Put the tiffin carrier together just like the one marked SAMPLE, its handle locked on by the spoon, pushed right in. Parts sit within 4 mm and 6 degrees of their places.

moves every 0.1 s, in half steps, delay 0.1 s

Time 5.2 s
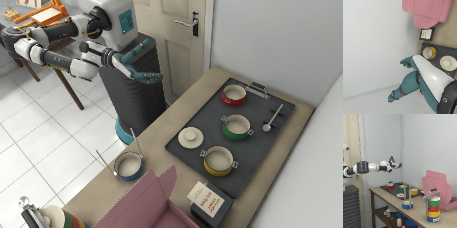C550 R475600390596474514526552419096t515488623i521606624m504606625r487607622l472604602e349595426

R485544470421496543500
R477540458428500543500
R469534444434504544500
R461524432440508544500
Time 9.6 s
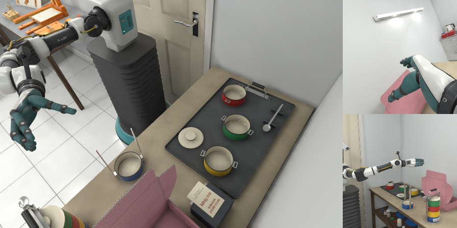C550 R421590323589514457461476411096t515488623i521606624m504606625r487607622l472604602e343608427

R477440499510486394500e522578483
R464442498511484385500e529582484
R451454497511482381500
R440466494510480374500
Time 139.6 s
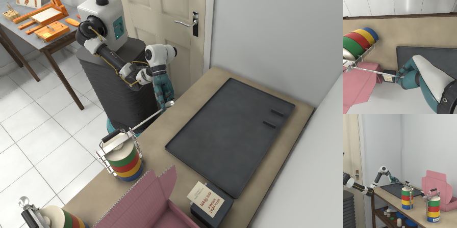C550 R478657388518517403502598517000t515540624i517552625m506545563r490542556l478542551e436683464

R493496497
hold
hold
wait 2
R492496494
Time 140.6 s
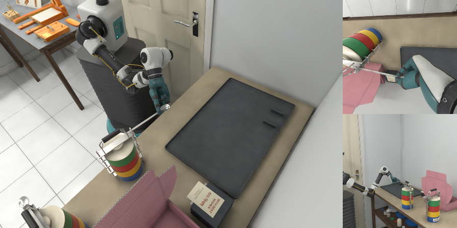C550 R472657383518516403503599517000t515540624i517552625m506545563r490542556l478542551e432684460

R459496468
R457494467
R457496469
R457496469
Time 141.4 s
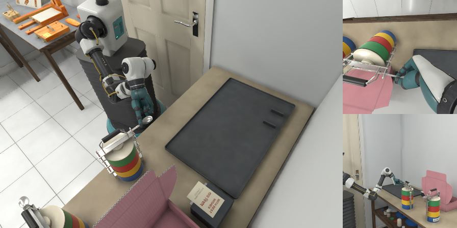C550 R456657369518516403503599517000t515540624i517552625m506545563r490542556l478542551e414684443

R493496497
hold
hold
hold
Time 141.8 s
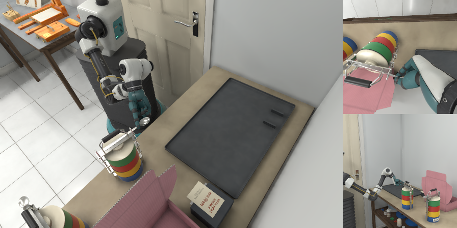C550 R454657367518516403503599517000t516539624i517551625m506545563r490543556l478542551e410684440

R499496502498500499500
R499498502496500500500
R500498504496502500500t502512496
R500498504495502502500
hold
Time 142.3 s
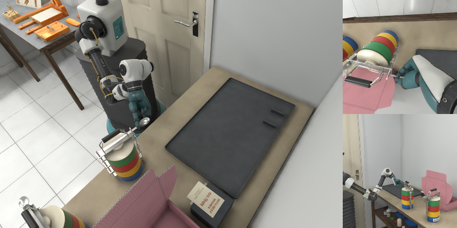C550 R454657367517514402503599515000t516539624i517551625m506545563r490543556l478542551e410684441

R499498502495500502500
hold
hold
hold
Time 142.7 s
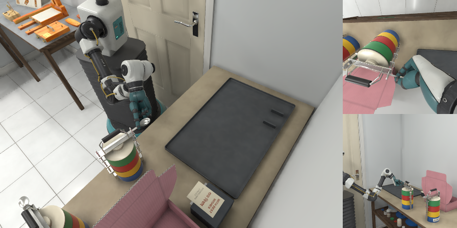C550 R455658367517511402501599512000t516539624i517551625m506545563r490543556l478542551e410686442

hold
hold
R493496501499500502500
R488496497497500503500
R485496494
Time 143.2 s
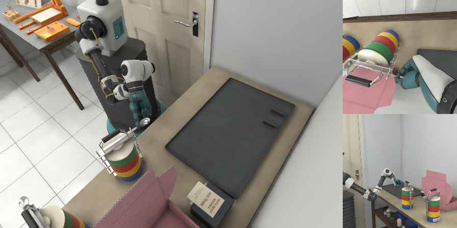C550 R454658367517511402501599512000t516539624i517551625m506545563r490543556l478542551e410686442

R485496494497498501500
R485496494t501512496i502489496
R485496494499500502500
hold
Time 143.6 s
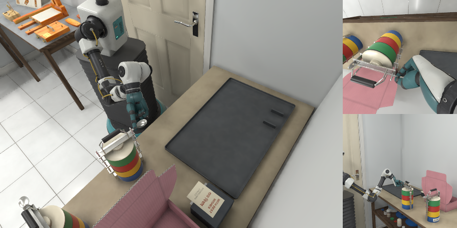C550 R451658365517510402500600510000t516539624i517552625m506545563r490543556l478542551e405686440

hold
hold
hold
hold
R502496505
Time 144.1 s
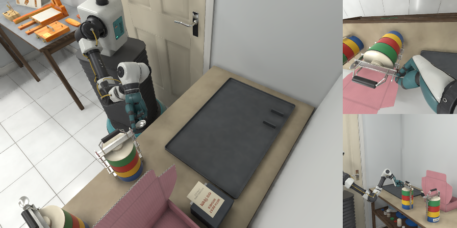C550 R450658365517510402499599510000t515539624i517552625m506545563r490543556l478542551e405685439

R509496510
R512496512498500499500
R512496512496500498500
R512498512494500500500
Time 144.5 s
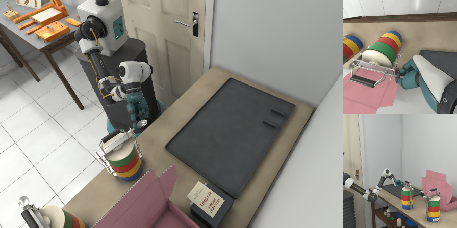C550 R452658366517509402499600509000t516539624i517552625m506545563r490543556l478542551e407686441

R511498511494502500500
hold
hold
R498494504
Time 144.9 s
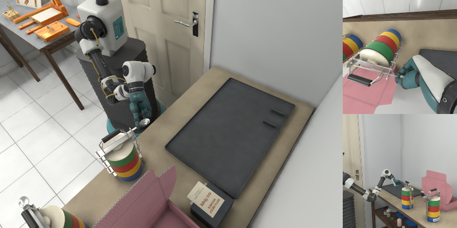C550 R454658367516506401500600506000t516539624i517552625m506545563r490543556l478542551e409687444

hold
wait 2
R499496502503500499500
R501494503
R501494503505500498500
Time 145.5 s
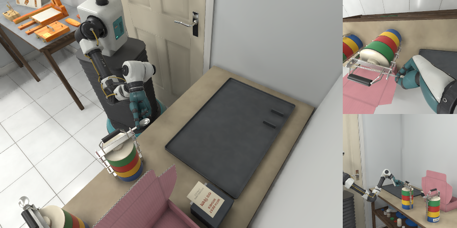C550 R454658367516507402500600507000t516539624i517552625m506545563r490543556l478542551e410687444

R501496503505500498500
hold
R499494502
hold
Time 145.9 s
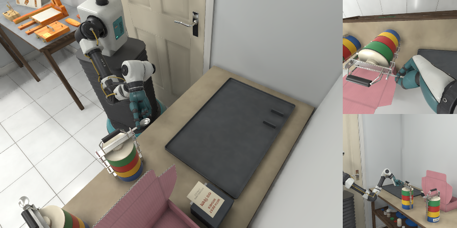C550 R454658367516510402501599510000t516539624i517552625m506545563r490543556l478542551e410686443

hold
hold
R494496498502500501500
R488496493
R484494491502502501500
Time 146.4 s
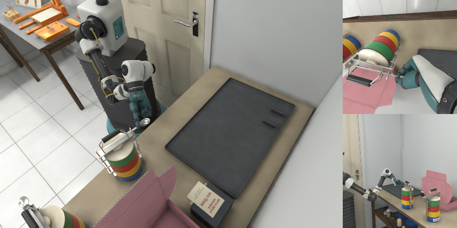C550 R454658367516510402501599510000t516539624i517552625m506545563r490543556l478542551e410686442

R486496492502502501500
R488496493502500501500
R488496493
hold
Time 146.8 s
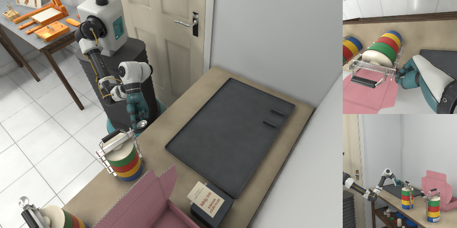C550 R451657365515512402500599512000t516539624i517552625m506545563r490543556l478542551e407685440

R496496500
hold
hold
hold
